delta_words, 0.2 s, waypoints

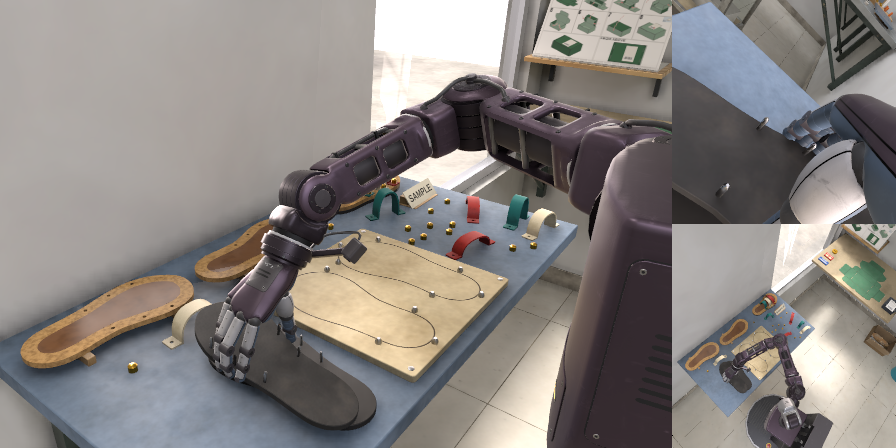R -79 461 578, -1 100 -1, -62 -2 -79, 81, tips 13 -8 104, 18 87 105, 3 89 105, -11 91 101, -23 83 88. Base. Camera 513, 1 44 90, 100 -2 0

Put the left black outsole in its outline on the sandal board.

R right 37 up 5 away 55 tipleft 1 close 14t499517503i500490502m500491501r500493502l500500500 B500501500
